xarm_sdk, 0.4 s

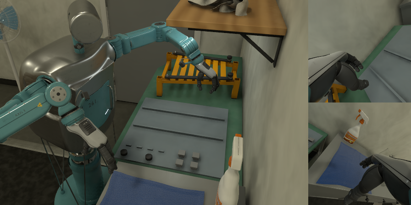R 401 -340 263, 0 0 -100, 98 -21 0, 96, tips 15 -12 123, 21 106 124, 4 106 125. L 548 327 167, 1 0 -100, -100 0 -1, 38, tips 15 -20 124, 23 -73 125, 6 -73 125. Base. Camera 792 -781 852, -35 75 -57, 91 42 -1
right.set_servo_cartesian([400.7, -340.0, 262.7, 180.0, -0.1, 78.0])
right.set_gripper_position(850)
right.move_thumb(15.0, -12.0, 123.1)
right.move_index(21.2, 105.7, 124.2)
right.move_middle(4.1, 106.3, 125.3)
left.set_servo_cartesian([547.5, 326.6, 167.4, -179.6, 0.2, -89.7])
left.set_gripper_position(335)
left.move_thumb(15.2, -20.3, 124.4)
left.move_index(23.4, -72.9, 125.4)
left.move_middle(6.0, -73.5, 125.2)
base.move(0.0, 0.0, 0.0)

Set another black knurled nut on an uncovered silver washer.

right.set_servo_cartesian([400.6, -339.9, 262.7, 179.9, -0.1, 78.0])
right.move_index(21.2, 105.6, 124.3)
left.set_servo_cartesian([517.9, 229.3, 147.8, -179.7, 0.2, -91.5])
left.set_gripper_position(337)
left.move_thumb(15.3, -20.1, 124.4)
left.move_index(23.4, -73.0, 125.4)
left.move_middle(5.9, -73.6, 125.1)
